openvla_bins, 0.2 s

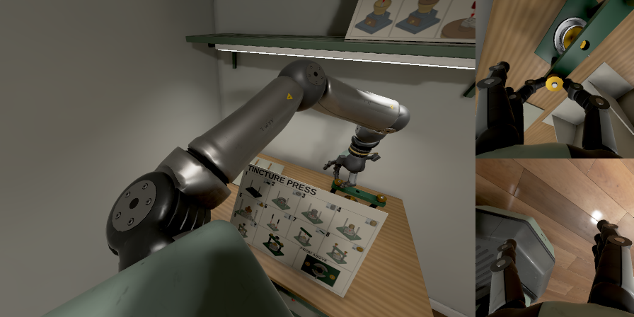R 201 1094 448, 14 79 60, 12 59 -80, 126, tips 0 -75 145, 23 74 147, 0 74 147, -23 74 147. L 413 90 640, 1 76 65, 3 65 -76, 24, tips 0 21 145, 23 -77 145, 0 -20 146, -23 -80 144. Base. Head 58 41. Camera 1498, 0 -76 -65

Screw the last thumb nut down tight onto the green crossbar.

128 128 128 128 128 128 255 128 128 128 128 128 128 128 128 128 128 128 128 128 129 128 128 110 113 50 128 134 130 128 128 128 128 118 131 128 128 128 128 128 128 128 128
